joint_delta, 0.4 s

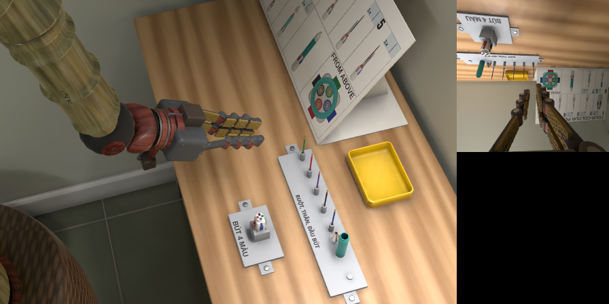R joints -49 -5 62 112 28 -45 -6, 444 330 171, 75 34 -57, -41 91 0, 15. Torso joints 266. Base. Camera 453 -320 1127, -4 54 -84, 100 2 -3

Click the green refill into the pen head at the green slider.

R496535502465523498496500 B500500500
